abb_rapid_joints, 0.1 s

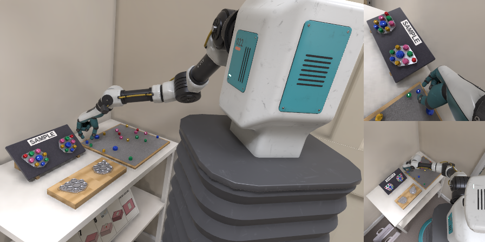R joints -1 47 69 54 -39 -8, 397 -590 43, 0 0 -100, 98 -17 0, 11, tips 16 29 124, 16 65 125, 6 44 74, -10 40 67, -22 40 59. Torso joints 454. Base. Camera 316 467 591, -27 -88 -38, -96 23 15
MoveAbsJ [-0.6,47.2,69.4,53.9,-38.9,-8.2], vmax, fine, tool0;
g_MoveTo 11.0;
Set_thumb [15.6,28.6,124.2];
Set_index [15.6,65.5,125.0];
Set_middle [6.3,43.6,74.4];
Set_ring [-10.0,40.1,66.5];
Set_little [-21.6,39.5,59.1];
Set_torso [453.6];
Set_base [0.0,0.0,0.0];

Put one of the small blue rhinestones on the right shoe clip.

MoveAbsJ [-0.8,47.1,69.8,53.6,-38.9,-7.7], vmax, fine, tool0;
Set_thumb [15.5,28.7,123.5];
Set_index [15.5,65.5,125.0];
Set_middle [6.2,43.6,74.5];
Set_ring [-10.0,40.2,66.7];
Set_little [-21.4,39.5,59.1];
Set_base [0.1,0.0,0.0];
